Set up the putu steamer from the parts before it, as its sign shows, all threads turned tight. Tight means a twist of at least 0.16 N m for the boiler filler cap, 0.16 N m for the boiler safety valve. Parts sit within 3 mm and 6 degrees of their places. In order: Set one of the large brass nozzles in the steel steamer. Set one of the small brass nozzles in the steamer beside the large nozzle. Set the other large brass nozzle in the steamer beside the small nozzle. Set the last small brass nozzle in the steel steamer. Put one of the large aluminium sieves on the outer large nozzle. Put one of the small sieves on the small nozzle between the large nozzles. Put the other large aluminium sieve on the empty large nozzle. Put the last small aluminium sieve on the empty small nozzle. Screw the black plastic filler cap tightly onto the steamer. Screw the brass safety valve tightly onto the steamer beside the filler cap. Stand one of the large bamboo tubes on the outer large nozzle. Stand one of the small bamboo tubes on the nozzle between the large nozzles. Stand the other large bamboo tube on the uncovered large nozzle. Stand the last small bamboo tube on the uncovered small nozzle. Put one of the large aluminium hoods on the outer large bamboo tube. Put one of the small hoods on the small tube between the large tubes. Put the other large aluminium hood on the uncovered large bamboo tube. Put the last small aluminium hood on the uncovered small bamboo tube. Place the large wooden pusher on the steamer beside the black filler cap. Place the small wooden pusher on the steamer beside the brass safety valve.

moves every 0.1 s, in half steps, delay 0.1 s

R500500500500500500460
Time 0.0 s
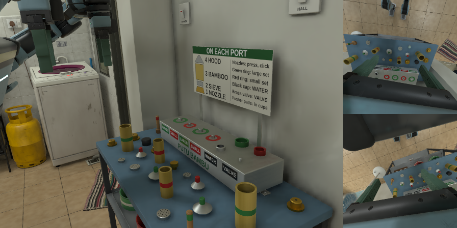C517 R437513385500600500465500594110e466474315 L448519454500600499466501594110e401484512

R505506498500500500460 L495502509
R515514493500500500460 L486506520
R533528486500500500460 L468512541
R551544476500500500467 L450518567
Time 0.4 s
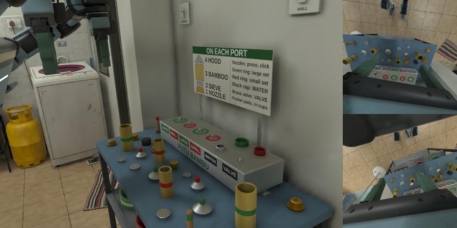C517 R440516384500600500465500594067e467477313 L445521458500600499466501594110e397486516

R567560469 L437524585e413532562
R576568466 L431528596e401538560
R581570464498502499500 L429526595e395542553
R584570463 L433524590502500501500
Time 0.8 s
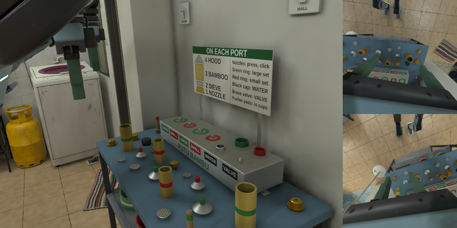C517 R456530377499600500465500594049e470490302 L430526478500600499466501594110e377495529

R584572463e495554449 L446520572
R582572462e491548454 L466514547
R580568463e491544461 L483508524
R574562467 L495502509
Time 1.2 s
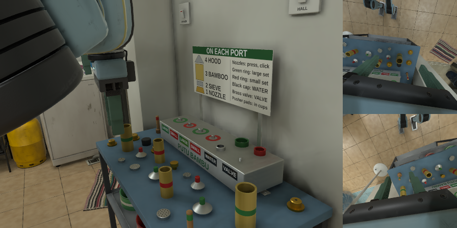C517 R473545369499600500465500594049e469502292 L422529489500600500466500594110e364501533

R556548476
R535532485 L500500500
R518516492501502498500
hold
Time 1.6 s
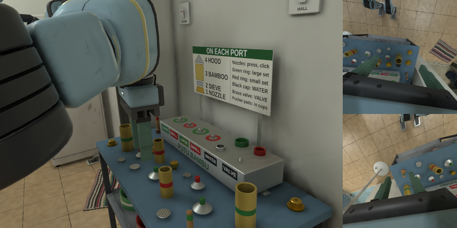C517 R482553365500600500466500594049e468506289 L422529489500600500466500594110e364501533

hold
hold
hold
E490507
E466525
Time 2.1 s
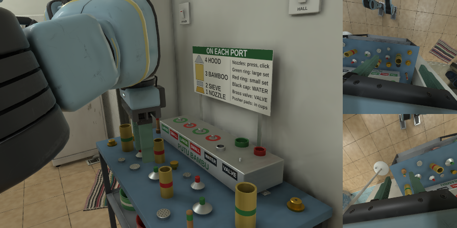C517 R482553365500600500466500594049e468506289 L422530489500600500466500594110e364501533

E432550
R502500501 E401574
E382588
E380589
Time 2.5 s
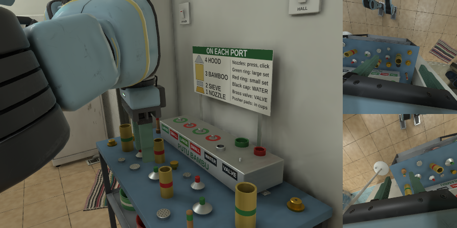C517 R483553365500600500466500594049e468506289 L422530489500600500466500594110e364501533

E396577
E428553
hold
hold
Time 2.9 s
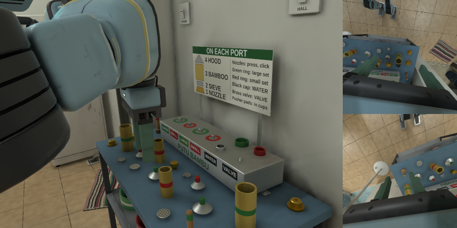C517 R483553365500600500466500594049e468506289 L422529489500600500466500594110e364501533

hold
hold
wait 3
B501502503
B505507509
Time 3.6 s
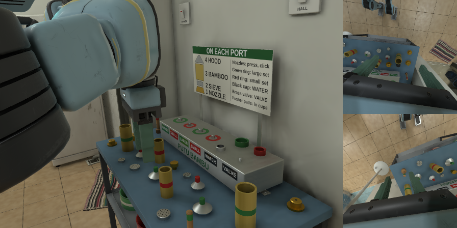C517 R483553365500600500466500594049e468506290 L422529489500600500466500594110e364501533

B510513518
B515520528
B518526536
R499500504 B521531541
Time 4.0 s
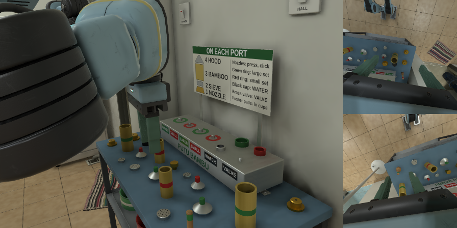C517 R486553380500600500460500592049e478507307 L417529500500600500460500592110e355501542

B523533545
B525535549
B525536549
B524535547
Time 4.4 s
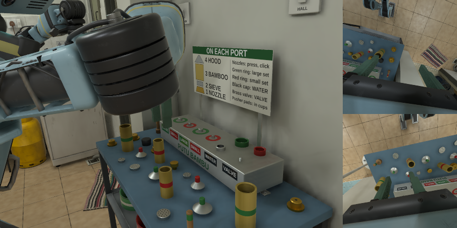C517 R490553415500600500448500585049e492506343 L405529524500600500448500585110e337501558

B522532544
B520528540
L500498496 B516523533
B512517524
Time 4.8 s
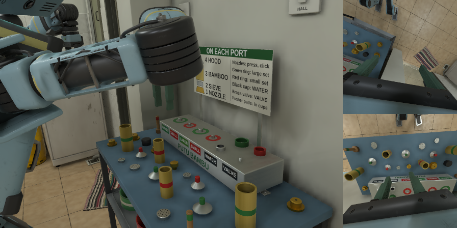C517 R489553447500600500437500578049e500506373 L391530545500600500437500578110e321501568

B508511515
hold
hold
hold
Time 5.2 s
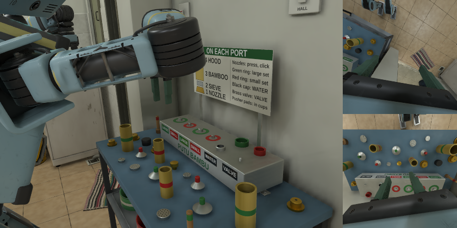C517 R488553457500600500435500576049e501506380 L386530551500600500434500575110e317501570

hold
hold
hold
hold
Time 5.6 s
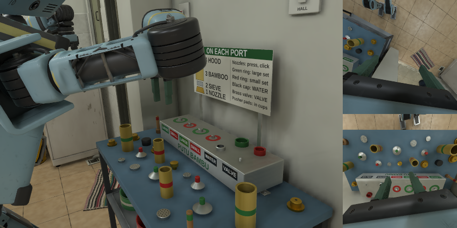C517 R488553456500600500435500576049e501506380 L387529550500600500434500575110e317501570

hold
R492508512
R485516530500502500500
R471530555500506500500
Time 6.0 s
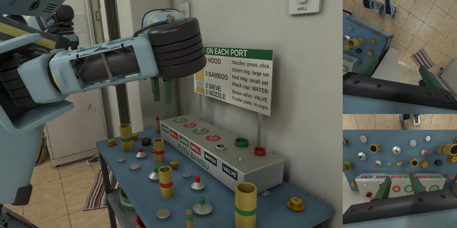C517 R487554458500600500435500576049e502507383 L387529550500600500434500575110e317501570

R460542577500508500500
R450552591500508500500e505508606
R449556599500508500500e497508614
R447556601502508500500
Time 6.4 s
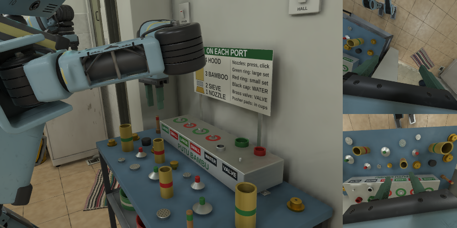C517 R478564474500600499439500579049e503509405 L387530550500600500434500575110e317501570

R447556601502508500500
R447558601502508500500
R445556601502508500500
R445556601500510500500
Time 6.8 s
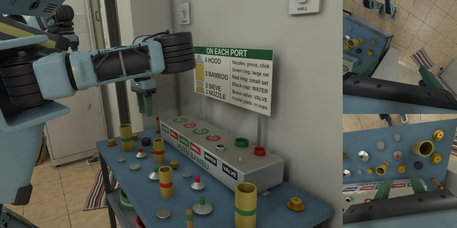C517 R466576496500600500444500583049e497515429 L387529550500600500434500575110e317501570

R447556601500510498500
R447558601502508498500
R449558601502508500500e430532592
R454560589502508500500
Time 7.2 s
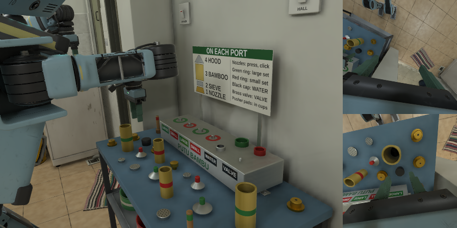C517 R454588518500600499450501586049e484523451 L387529550500600500434500575110e317501570

R462560575502506500500
R477552545502504500500
R492538518
R502522502
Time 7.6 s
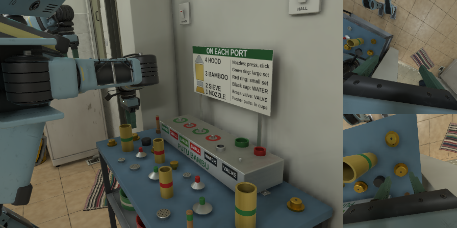C517 R447599531500600499453500588049e474528460 L387529550500600500434500575110e317501570

R502508500
hold
hold
hold
hold
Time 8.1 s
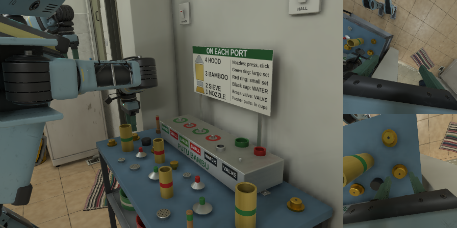C517 R447602531500600500453500588049e474530460 L387529550500600500434500575110e317501570

R504520500
R506540500
R504544500
R500534502
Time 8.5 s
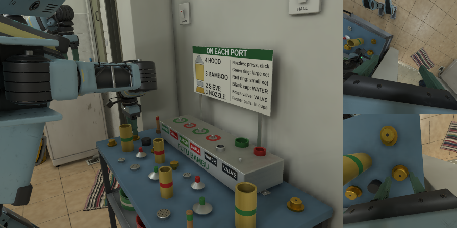C517 R448608531500600500453500588049e473534460 L387529550500600500434500575110e317501570

R500526500
R500516498
R502508500
hold
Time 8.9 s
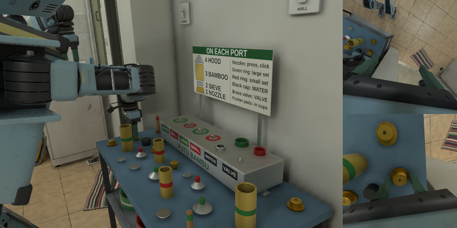C517 R448612531500600500453500588049e472536460 L387529550500600500434500575110e317501570

hold
R498500500500500500460
R500500500500500500460
R500500500500500498460
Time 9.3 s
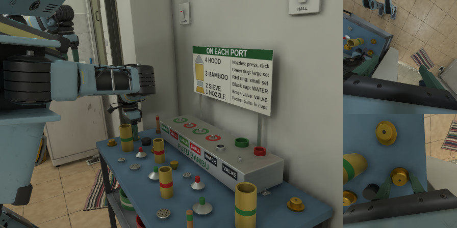C517 R448612531500600500453500588037e472536460 L387529550500600500434500575110e317501570

R500500500500500500490
R500500500500500500490
R500500500500500500490
hold
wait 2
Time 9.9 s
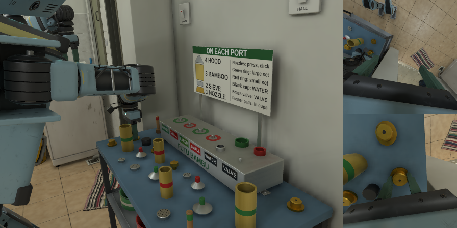C517 R448612531500600500453500588037e472536460 L387529550500600500434500575110e317501570

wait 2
R500482500
R504460500
R518428498
R536406495
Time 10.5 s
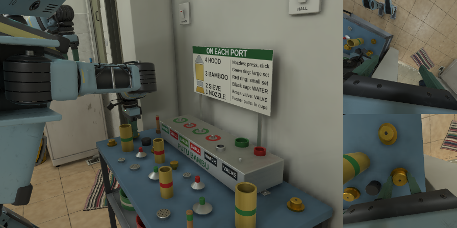C517 R450604531500600500453500588037e474531460 L387529550500600500434500575110e317501570

R566402492
R594416490
R614436487
R622454485
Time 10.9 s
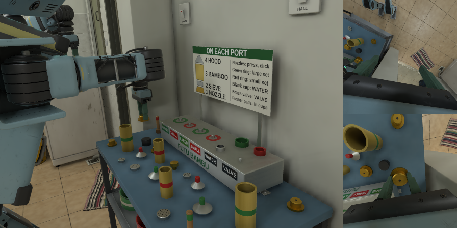C517 R468586529500600500453500588037e482522453 L387529550500600500434500575110e317501570

R626466483
R626472485
R610482487
R588496490
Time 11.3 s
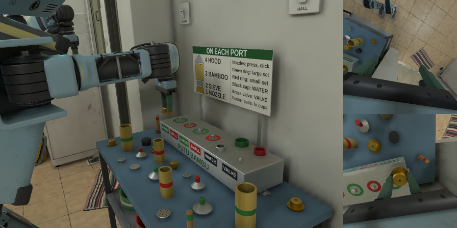C517 R494581526500600500453500588037e486520449 L387529550500600500434500575110e317501570

R550512493
R520524497
R504518500
hold
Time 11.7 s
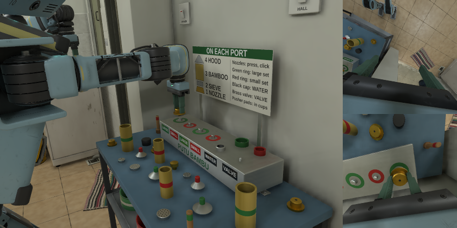C517 R501584525500600500453500588037e485522449 L387529550500600500434500575110e317501570

hold
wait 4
R502510500
R504522498
R502526498
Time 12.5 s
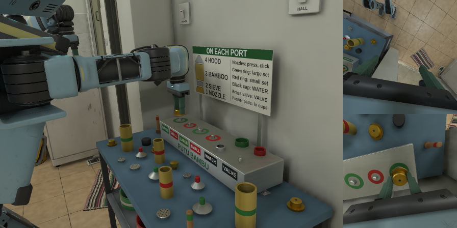C517 R501586525501600500453500588037e485523450 L387529550500600500434500575110e317501570

R500522500
R500520500
R500520500
R500528500
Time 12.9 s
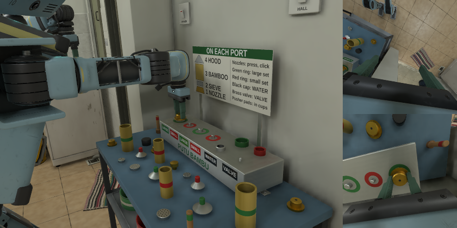C517 R502590525501600500453500588037e485525450 L387529550500600500434500575110e317501570

R500532500
R500538500498500502500
R500542500
R500540500
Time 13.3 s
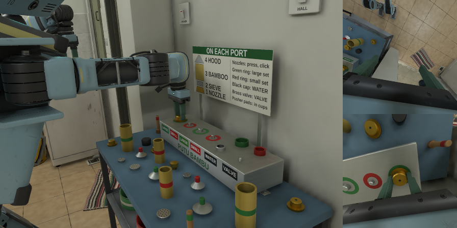C517 R502591525500600501453500588037e484526450 L386529550500600500434500575110e317501570

R500542500
R500538500
R500534500
R500524500
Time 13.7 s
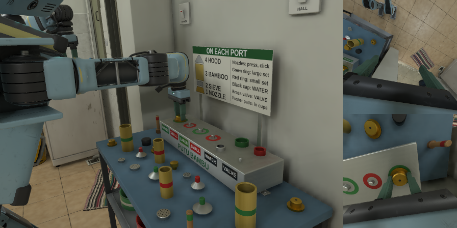C517 R502591525500600501453500588037e484526450 L386529549500600500434500575110e317501570

R500514500
R500508500
R500502500
hold
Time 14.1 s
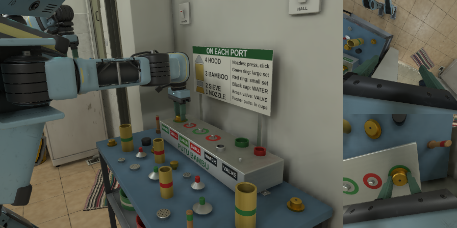C517 R502591525500600500453500588037e485526450 L387529550500600500434500575110e317501570

hold
R500496500
R500494500
R500492500
hold
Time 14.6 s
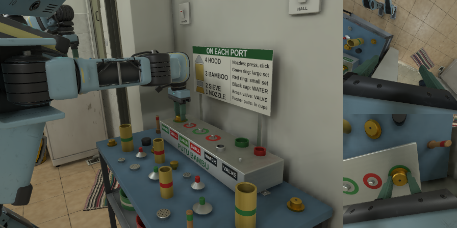C517 R502591525500600500453500588037e485526450 L387529550500600500434500575110e317501570

hold
R500494500500500500514
hold
hold
R498504500498500500500
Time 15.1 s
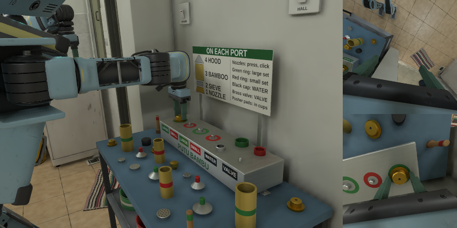C517 R502590525500600501453499589051e485525450 L387529550500600500434500575110e317501570

R498494500
R494476498
R472460497
R434454496
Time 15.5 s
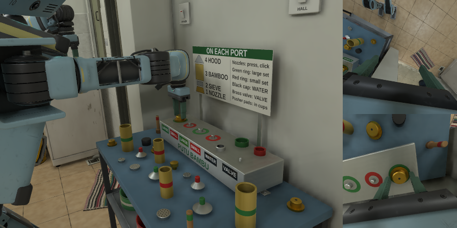C517 R501587525500600500454500589051e486523449 L387529550500600500434500575110e317501570

R398460493500500500488
R376478491e508476490
R364494490
R362502490
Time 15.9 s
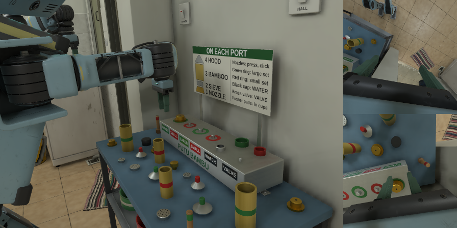C517 R478580523500600500454500589039e488518446 L387529550500600500434500575110e317501570

R362504490
R362506492
R364516492
R368532489500500500500
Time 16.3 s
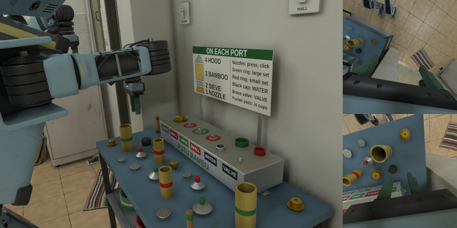C517 R452580521500600500454500589039e484517451 L387529550500600500434500575110e317501570

R390558491
R422586494
R454590495
R480568499
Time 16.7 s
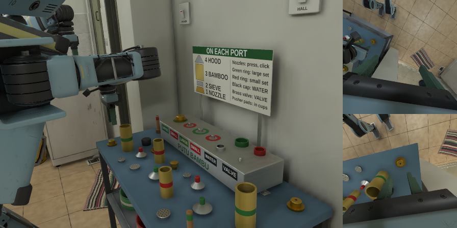C517 R427595518500600500454500589039e475527460 L387529550500600500434500575110e317501570

R496540500
hold
hold
hold
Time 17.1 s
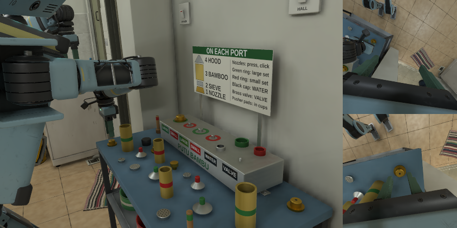C517 R426602518500600500454500589039e474530460 L387529550500600500434500575110e317501570

hold
hold
R502520500
R502538500
R502544500
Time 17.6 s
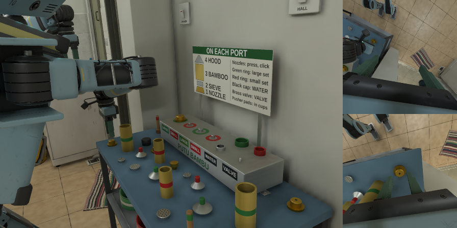C517 R426605518500600500454500589039e473532460 L387529550500600500434500575110e317501570

R502534500
R500524500
R500516500
R500508500
